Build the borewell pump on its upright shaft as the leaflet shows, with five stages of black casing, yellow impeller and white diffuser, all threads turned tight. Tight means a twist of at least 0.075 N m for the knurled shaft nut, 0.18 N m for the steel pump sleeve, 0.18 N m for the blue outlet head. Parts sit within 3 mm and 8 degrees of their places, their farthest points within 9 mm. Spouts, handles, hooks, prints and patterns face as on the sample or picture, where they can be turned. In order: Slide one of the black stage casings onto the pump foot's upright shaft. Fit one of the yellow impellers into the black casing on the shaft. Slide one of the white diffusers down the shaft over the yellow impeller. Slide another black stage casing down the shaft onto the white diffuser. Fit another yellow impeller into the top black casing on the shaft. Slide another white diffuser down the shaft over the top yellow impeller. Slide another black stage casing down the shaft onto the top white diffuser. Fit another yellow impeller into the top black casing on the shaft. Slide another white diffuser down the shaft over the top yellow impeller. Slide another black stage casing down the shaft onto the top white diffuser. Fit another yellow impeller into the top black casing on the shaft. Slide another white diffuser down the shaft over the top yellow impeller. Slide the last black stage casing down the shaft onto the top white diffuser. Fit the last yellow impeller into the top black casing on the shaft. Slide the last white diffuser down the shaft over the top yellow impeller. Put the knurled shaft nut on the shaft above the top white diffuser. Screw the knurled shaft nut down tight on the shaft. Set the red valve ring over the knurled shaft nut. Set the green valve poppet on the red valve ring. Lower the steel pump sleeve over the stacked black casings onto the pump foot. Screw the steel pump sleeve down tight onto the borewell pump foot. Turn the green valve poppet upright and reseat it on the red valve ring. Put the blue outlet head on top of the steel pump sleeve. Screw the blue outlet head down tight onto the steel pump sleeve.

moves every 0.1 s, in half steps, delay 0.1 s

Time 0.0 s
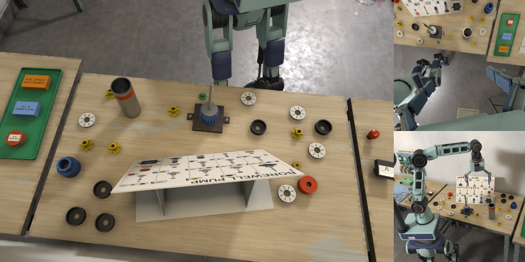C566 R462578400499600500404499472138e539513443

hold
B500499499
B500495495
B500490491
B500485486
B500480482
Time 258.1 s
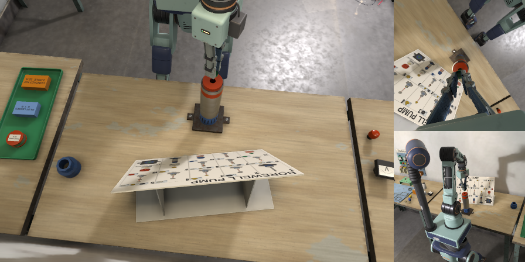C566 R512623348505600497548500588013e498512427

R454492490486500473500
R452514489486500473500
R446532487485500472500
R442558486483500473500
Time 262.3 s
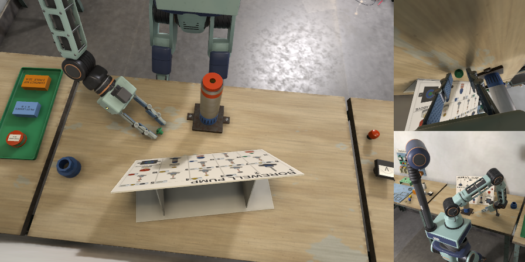C566 R472688338562571466548500588043e437558396

R505498497517500532500
R507496495519498531500
R508496496519498531500
R508496496517500532500
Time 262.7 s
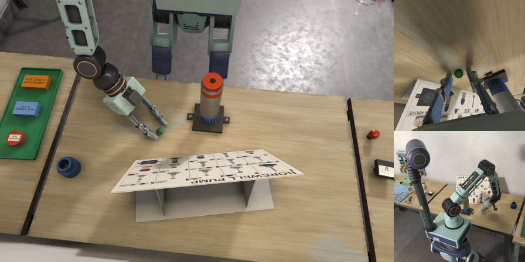C566 R473688338544587477547500588043e454547389

R507496498517500532500
R505498497519500534500
R505498497519500534500
R507496495519498531500
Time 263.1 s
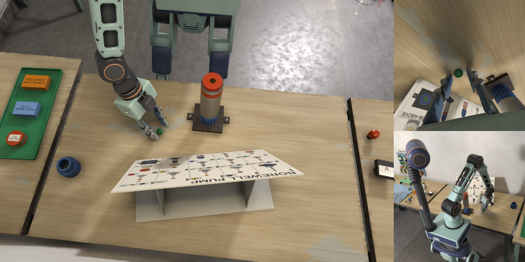C566 R474687337521597489548500588043e478541381

R505496497519498531500
R507496498519500534500
R507496498519500534500
R505496497517500532500
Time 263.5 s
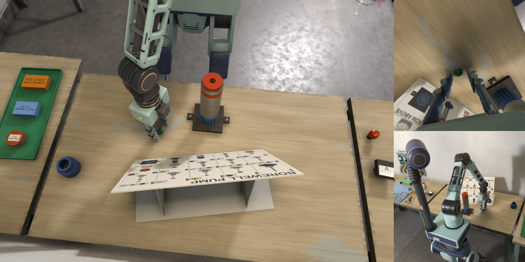C566 R475686336497600502547500588043e504543376

R505496497517500532500
R507496498519498534500
R507496498517498532500
R505496497514500530500
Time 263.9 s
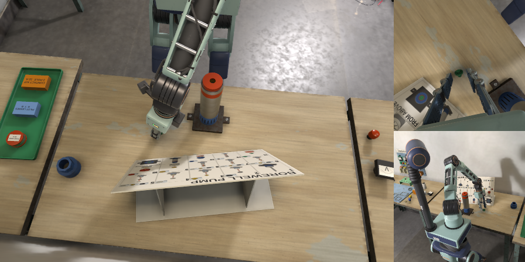C566 R477685336474596514547499588043e527552375

R503496497511500522500
R501498498505500512500
hold
hold
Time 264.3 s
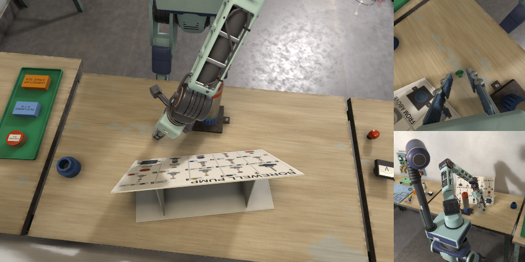C566 R477684335464591519547500588043e535558375

hold
hold
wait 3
R500510500500502500500
R499520502500506500500
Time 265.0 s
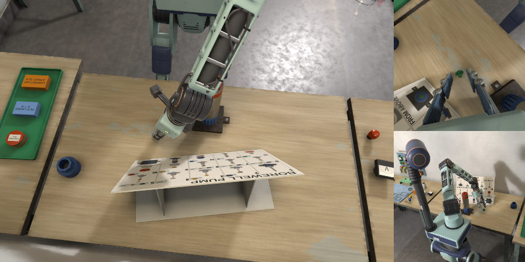C566 R477685335464591519547500588043e535559374

R499524502500506500500
R500522500500506500500
R501514498
hold
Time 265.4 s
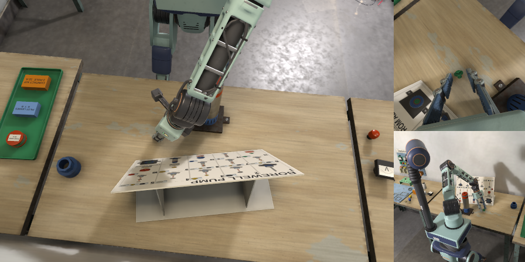C566 R477690335465591521551500586043e535562372

hold
R500498500500500500477
hold
R500500500
hold
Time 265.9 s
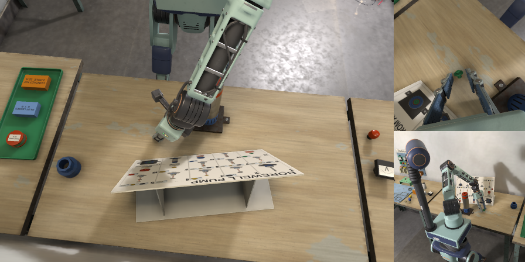C566 R477689335465591521551500586029e535562372

hold
hold
R502500501501500498494
hold
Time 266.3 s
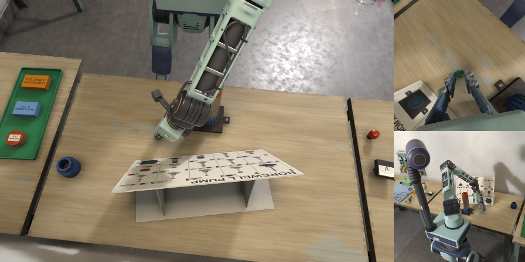C566 R477689336465591521551500586024e534562372

hold
hold
hold
R498496499495500493500
R498492499490500484500
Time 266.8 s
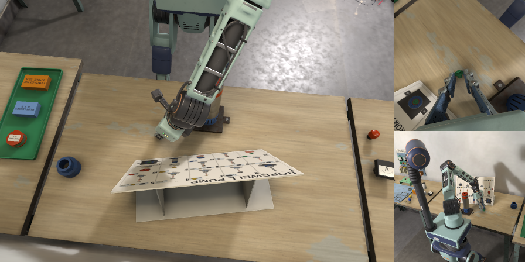C566 R477689335467592520551500586024e533561372

R499490502486500476500
R502490501483500470500
R499490502481500469500
R496490502481502466500
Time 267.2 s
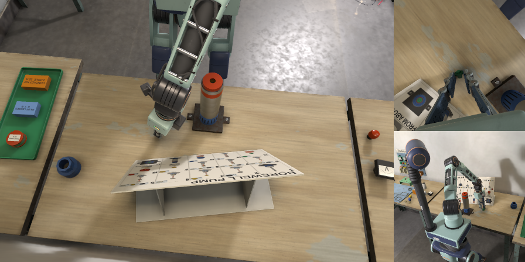C566 R477687336486599508551500586024e517548374

R492492504481502466500
R489496504480500468500
R489500507480500468500
R488500508483500468500
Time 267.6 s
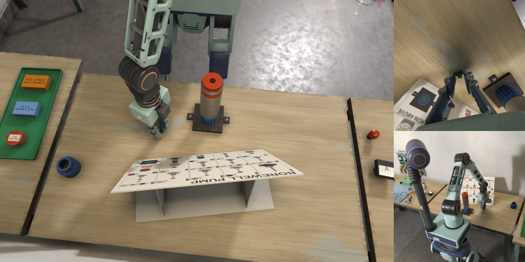C566 R475686337510599494551500586024e491541379

R488500508483500468500
R488500505480500468500
R489502507480500468500
R489502507480500468500
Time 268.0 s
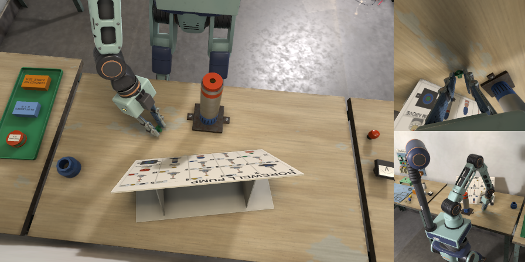C566 R473686338532593481551500586024e464542387

R491504505480500468500
R492506504480500468500
R495508503481500469500
R496506502481500469500
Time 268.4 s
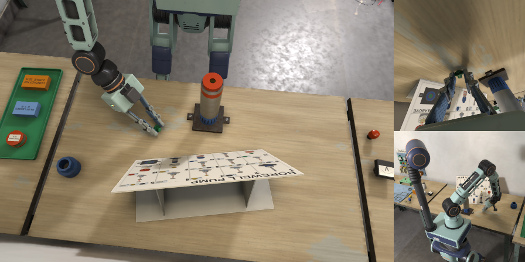C566 R471687339553579469551500586024e443551394

R500506500481500469500
R500506500480500468500
R500508500480500468500
R502506501481500469500
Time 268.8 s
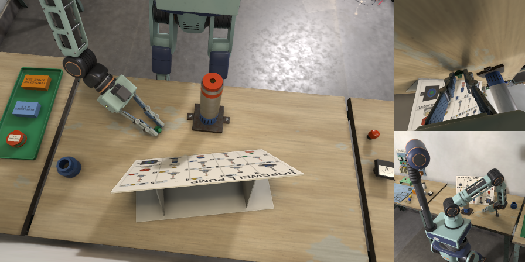C566 R471688339570559459551500586024e429566400

R502506501485500474500
R500506500488500480500
R500508500493500489500
R500508500
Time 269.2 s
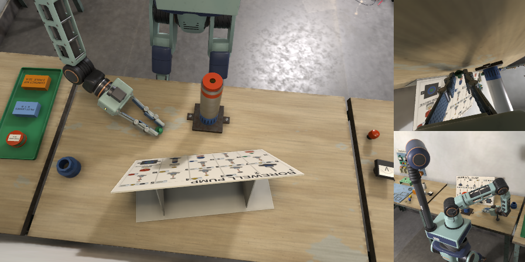C566 R471690339577544454551500586024e423578403

hold
hold
R500502500500500500521
hold
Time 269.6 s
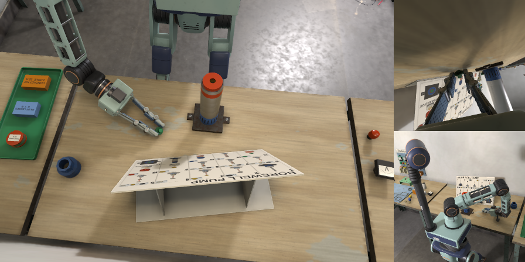C566 R471690339577544454551500586027e423578403

R500500500
hold
hold
hold
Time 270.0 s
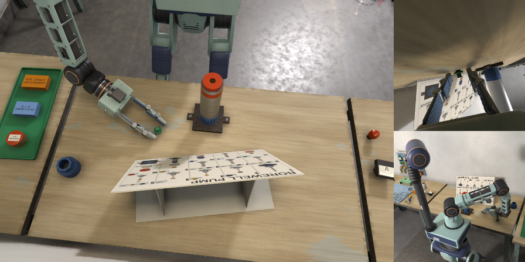C566 R471690339577544454551500586045e423578403

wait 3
R500498500
R500496500
R500494500
R500494500
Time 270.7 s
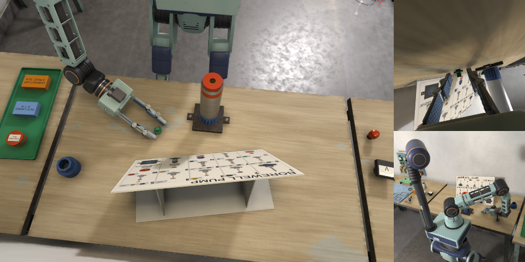C566 R471690339577544454551500586045e423577403

R500494500
R500492500
R500490500
R500490500
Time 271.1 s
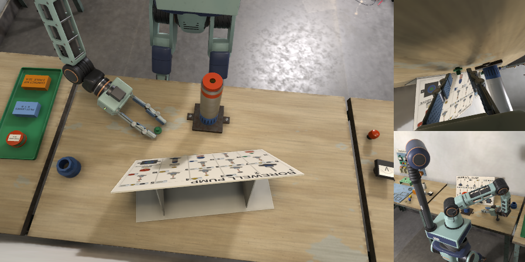C566 R471688339577544454551500586045e423576404

R500490500505496507500
R500488500508490515500
R501486498511486522500
R502488501514484527500
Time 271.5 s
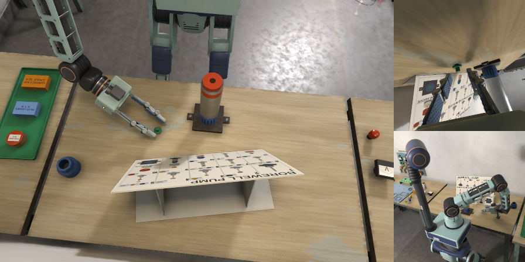C566 R471685339575553461546500589045e428568400

R502486501514482530500
R501486498513480529500
R501486498513480529500
R503486500511482530500
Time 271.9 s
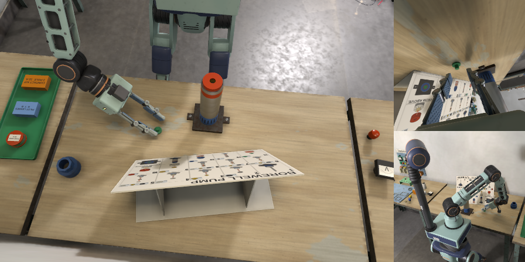C566 R471682339566572477533500595045e442554393

R504486498510482532500
R503486497509480530500
R504488498509480530500
R503490500507482532500
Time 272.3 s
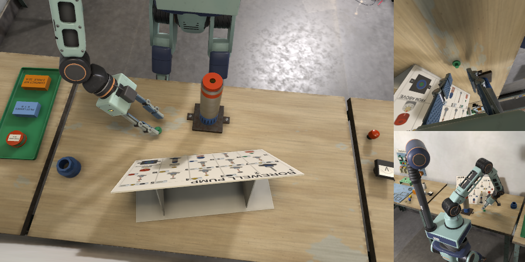C566 R472680339549587491519500598045e458545388

R504490498504482532500
R503492497504482532500
R501492498504482532500
R501494498502480533500
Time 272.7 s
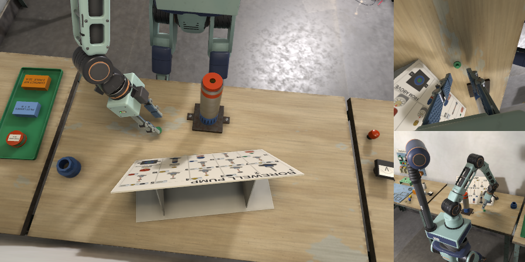C566 R473678338528596499505500600045e473538385

R501494498500480534500
R501496498500482531500
R501496498500486526500
R500496500498488522500
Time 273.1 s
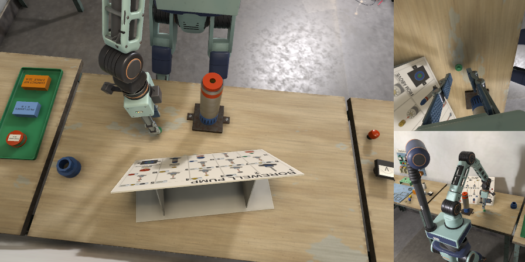C566 R473676338506600500492500600045e488535385

R500498500500494513500
hold
hold
hold
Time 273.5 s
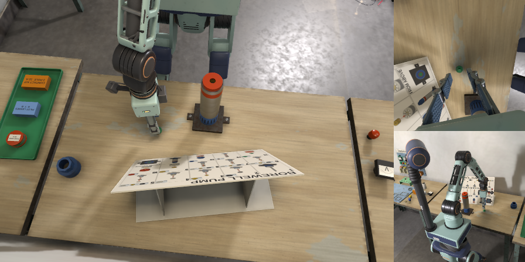C566 R473676338500600500489500599045e492534385

hold
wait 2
R502516501500500500480
R502532501
R502542501
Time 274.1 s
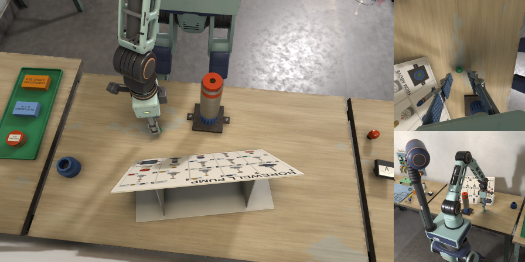C566 R473680338500600500489500599034e491536383

R501542498
R501534498
R500520500
R500510500
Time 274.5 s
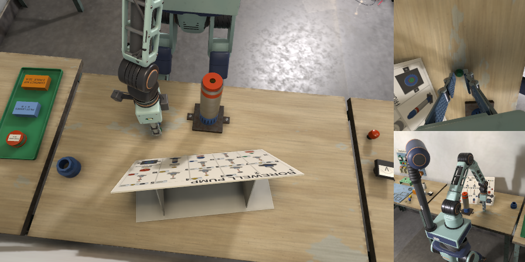C566 R473687338500600500489500599025e490541379

R500506500
hold
hold
R500500500500500500484
R500500500
